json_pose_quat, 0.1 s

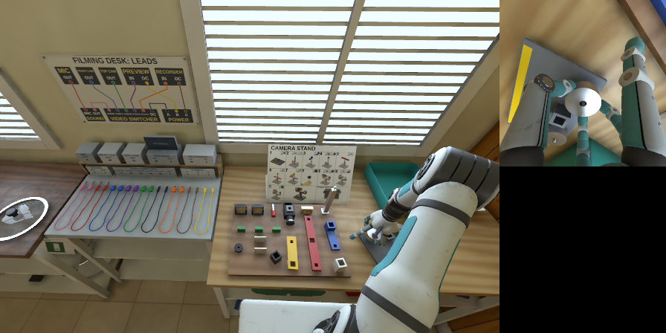R 502 -334 836, 0 0 -100, 99 -15 0, 47, tips 0 -31 146, 95 -31 143, 19 25 147, -19 26 146, -89 -29 145. Base. Camera 24 187 1722, 70 3 -71, 4 -100 0
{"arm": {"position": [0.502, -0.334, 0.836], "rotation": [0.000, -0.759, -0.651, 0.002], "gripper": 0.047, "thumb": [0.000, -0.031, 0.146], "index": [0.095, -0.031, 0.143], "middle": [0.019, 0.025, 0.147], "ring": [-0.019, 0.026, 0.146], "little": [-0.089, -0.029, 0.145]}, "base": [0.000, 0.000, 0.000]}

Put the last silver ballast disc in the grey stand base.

{"arm": {"position": [0.502, -0.334, 0.832], "gripper": 0.032, "thumb": [0.000, -0.018, 0.140], "index": [0.100, -0.032, 0.139], "middle": [0.009, 0.016, 0.141], "ring": [-0.008, 0.016, 0.140]}}
